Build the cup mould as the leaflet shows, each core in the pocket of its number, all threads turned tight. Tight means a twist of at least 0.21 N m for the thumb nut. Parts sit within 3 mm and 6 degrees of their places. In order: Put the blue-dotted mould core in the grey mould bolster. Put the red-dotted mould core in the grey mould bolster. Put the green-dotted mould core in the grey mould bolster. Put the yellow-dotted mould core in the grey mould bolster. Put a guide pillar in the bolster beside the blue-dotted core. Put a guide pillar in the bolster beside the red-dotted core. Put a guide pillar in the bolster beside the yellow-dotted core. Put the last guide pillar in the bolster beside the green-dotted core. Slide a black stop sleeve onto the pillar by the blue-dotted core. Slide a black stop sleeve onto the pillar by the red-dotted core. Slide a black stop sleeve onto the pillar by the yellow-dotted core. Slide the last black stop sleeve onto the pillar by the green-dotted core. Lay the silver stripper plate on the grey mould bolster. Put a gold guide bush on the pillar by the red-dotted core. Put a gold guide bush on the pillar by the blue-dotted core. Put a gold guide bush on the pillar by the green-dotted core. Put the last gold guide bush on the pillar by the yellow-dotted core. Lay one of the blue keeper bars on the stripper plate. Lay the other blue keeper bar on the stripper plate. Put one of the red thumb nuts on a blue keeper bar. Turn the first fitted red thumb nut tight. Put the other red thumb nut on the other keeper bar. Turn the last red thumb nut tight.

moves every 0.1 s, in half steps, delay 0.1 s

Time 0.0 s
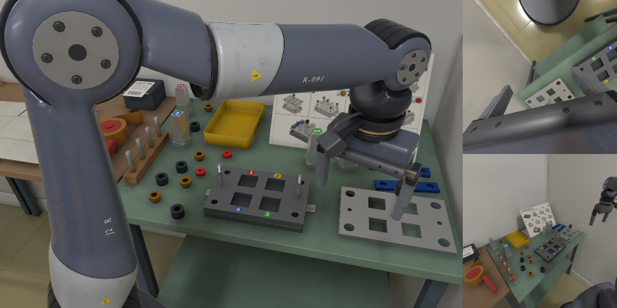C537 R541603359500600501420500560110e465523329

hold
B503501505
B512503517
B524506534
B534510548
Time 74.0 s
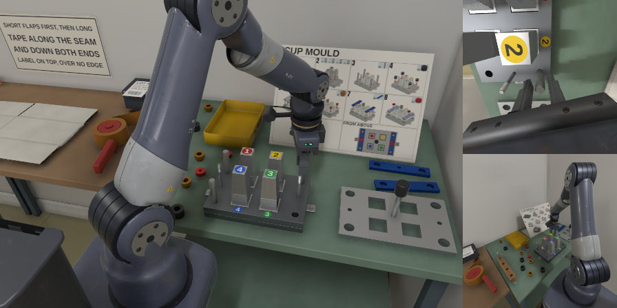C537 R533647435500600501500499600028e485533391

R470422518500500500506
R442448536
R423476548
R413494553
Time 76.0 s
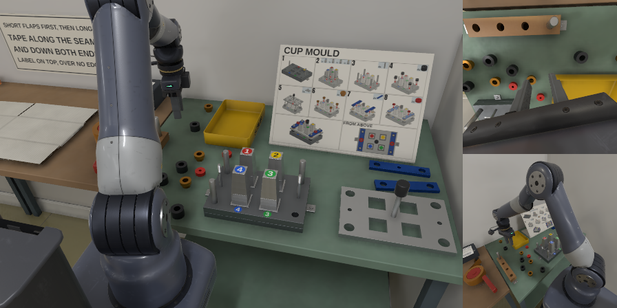C537 R446636488500600500500500600034e448538415

R424508547
R442514533
R465516520
R485516508
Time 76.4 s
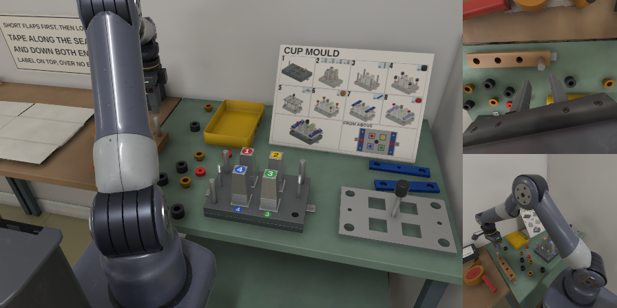C537 R431638498500600500500500600034e442545422

R497510500
hold
hold
hold
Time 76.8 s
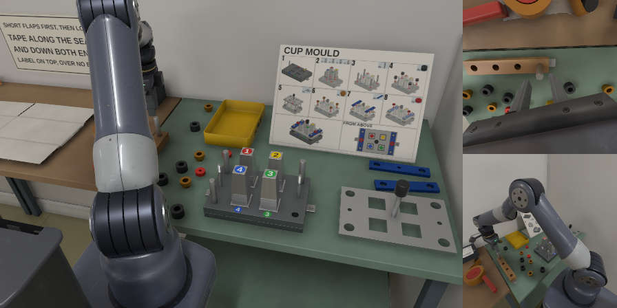C537 R430640498500600500500500600034e442545423

hold
hold
R503498497
R504498496
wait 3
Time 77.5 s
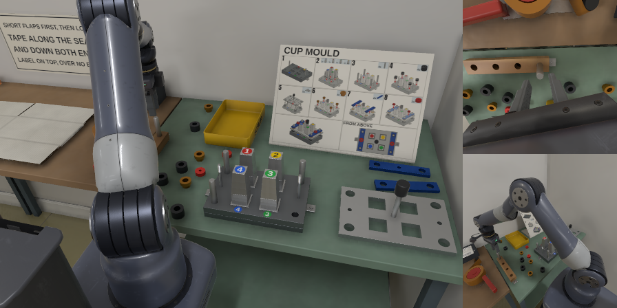C537 R430640498500600500500500600034e442545423

R501518499
R501538499
R503550497
R503550497
R501538496
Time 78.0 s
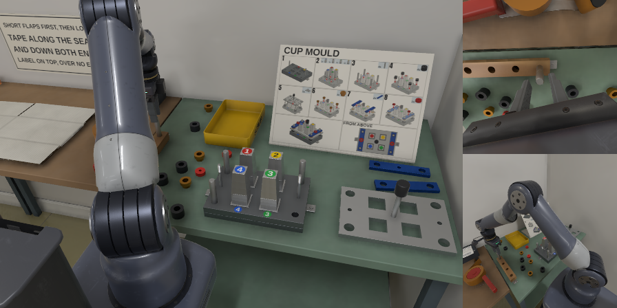C537 R431649498500600500500500600034e441548426

R500522497
hold
R501500499
R501498499500502500466
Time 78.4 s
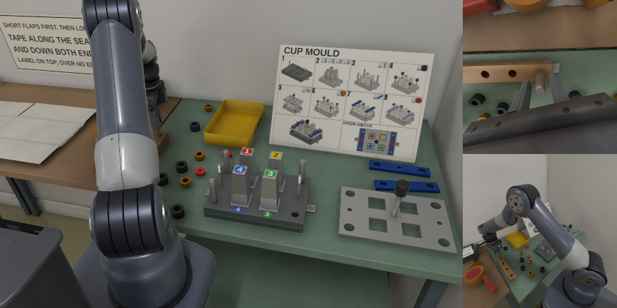C537 R430653498500600500500500600034e441550427

hold
R501498499500500500500
hold
hold
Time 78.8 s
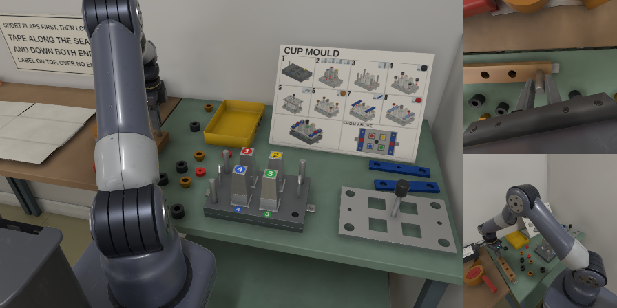C537 R430653498500600500501500600016e441550427

hold
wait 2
R501478496
R503456497
R507438493
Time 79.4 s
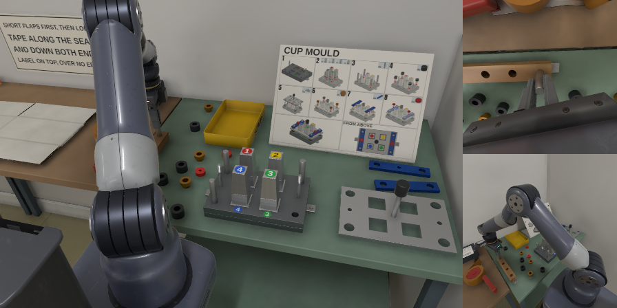C537 R431651498500600500501500600015e441548426

R516430482
R538432462
R560438441
R571444432
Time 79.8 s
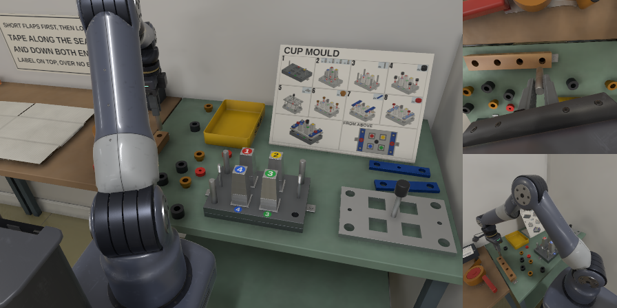C537 R436637493500600500501500600015e446539415

R574444429
R572448428
R573454426
R576460426
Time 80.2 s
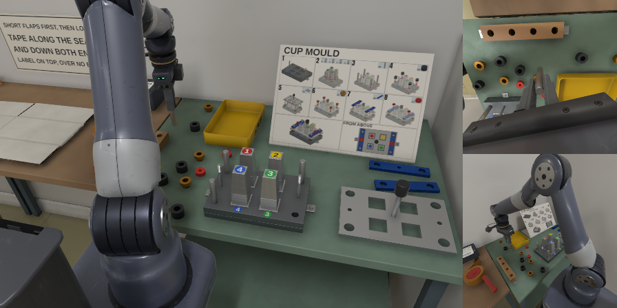C537 R450627480500600501501499600015e450531404

R578464425
R579470423
R580476422
R580482422
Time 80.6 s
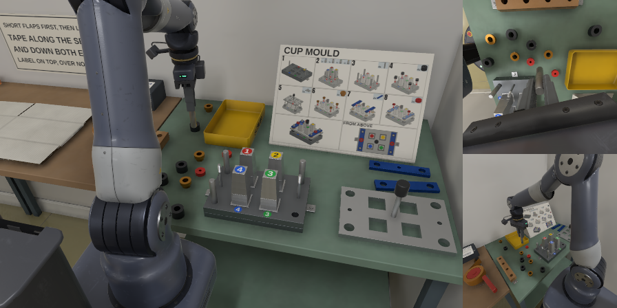C537 R469619462500600501501499600015e455524385

R580486422
R580488422
R580490422
R582490420
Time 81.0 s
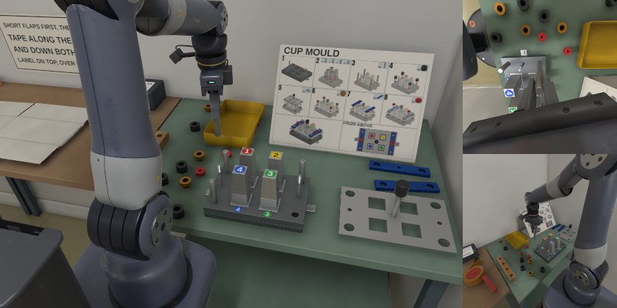C537 R486616445500600501501499600015e456522373

R582488423
R582488423
R582490423
R580498422
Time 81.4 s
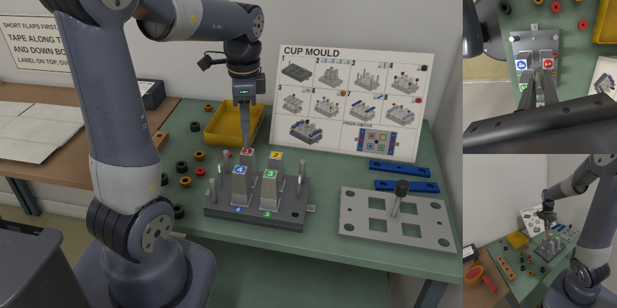C537 R503614429500600501501499600015e456521368

R580510422
R575532430
R568556438499500501500
R552580453
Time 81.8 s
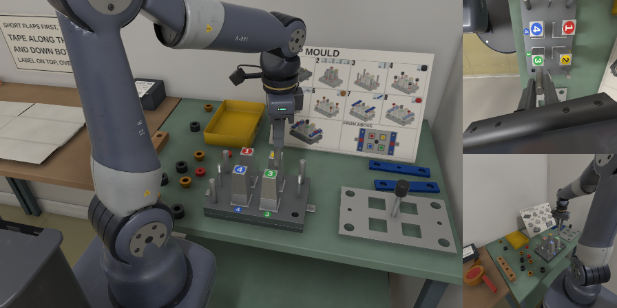C537 R520619413500600501501499600015e461522369

R535594467
R518590484
R507574493
R503548497
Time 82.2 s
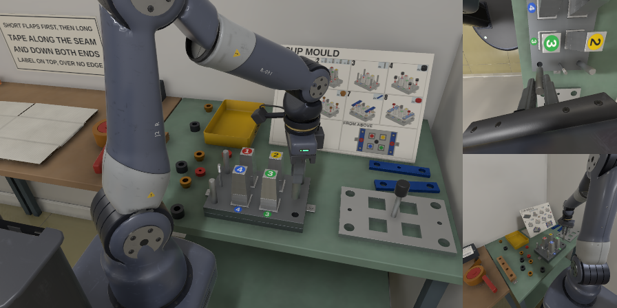C537 R526637407499600500501500600015e473525374

R500526500
R500510500
hold
hold
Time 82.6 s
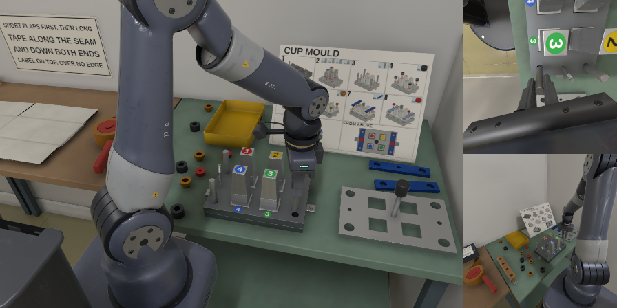C537 R526643407499600500501500600015e475526376

hold
hold
hold
R499498501
R497500503
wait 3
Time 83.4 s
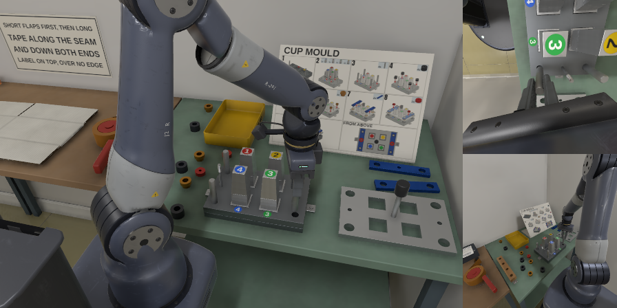C537 R526643407499600500501500600015e475526376

R499506499
R499514499500500497500
R501516499
R504516498
R503514500
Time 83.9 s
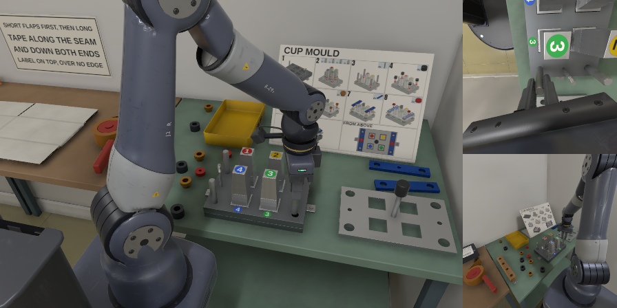C537 R526646407501600500501500600015e477526377

R500510500
hold
hold
hold
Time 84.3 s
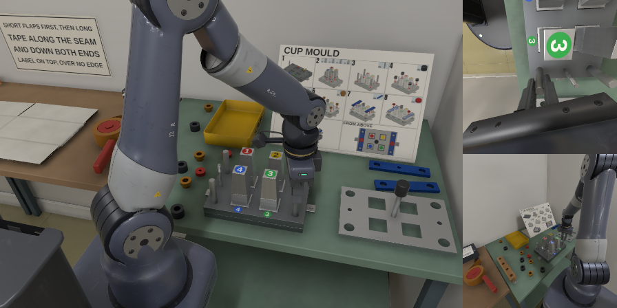C537 R527648407501600500501500600015e478527378

R500508500
R500516500
R500516500
R500512500
hold
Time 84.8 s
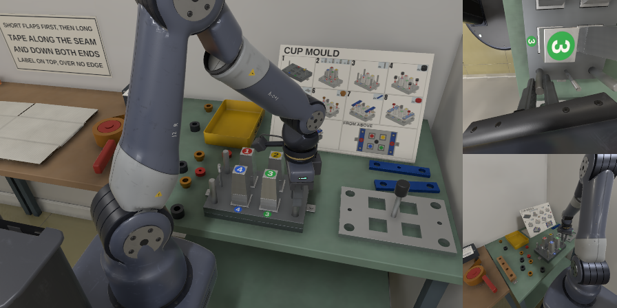C537 R527651407500600500501500600015e480528379

hold
R499502499500500500513
hold
hold
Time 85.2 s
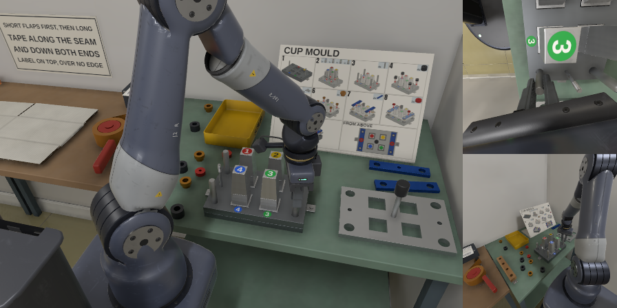C537 R527651407500600500501500600020e480528379

hold
R500496500
R500478500
R497454500500500500521
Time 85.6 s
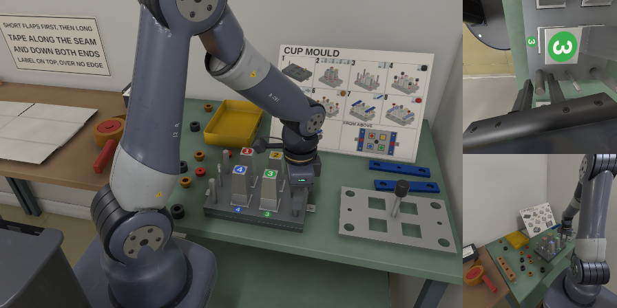C537 R527651407500600500501500600028e479527378

R487426502
R473412505
R438432511
R407466515
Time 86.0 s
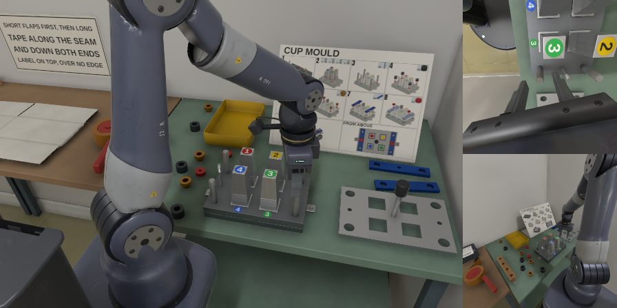C537 R524637408501600500501500600049e469524373

R392488517
R389496517
R386500517
R389502517
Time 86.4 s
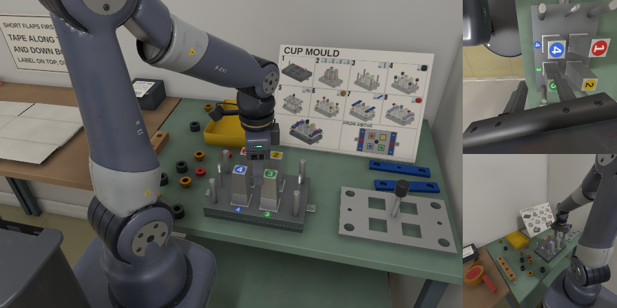C537 R499632412501600500501500600049e452521363

R392510517
R392522517
R397538517
R400552517
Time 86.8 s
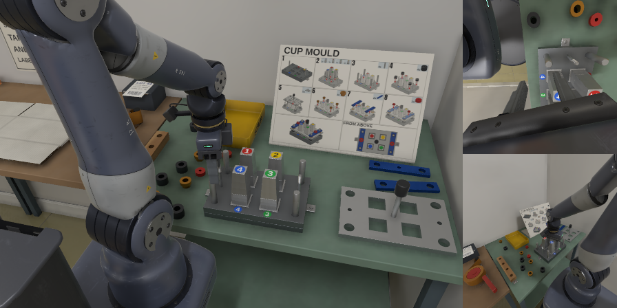C537 R475635415501600500501500600049e449521358

R409566516
R420574513
R442576509500498503500
R468568506
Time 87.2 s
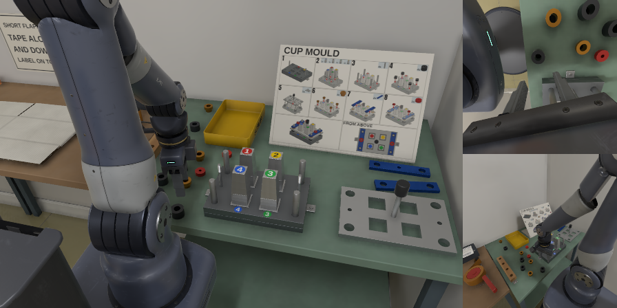C537 R457650418501600499501501600049e451522373

R486550501
R497526500
R500512500
hold
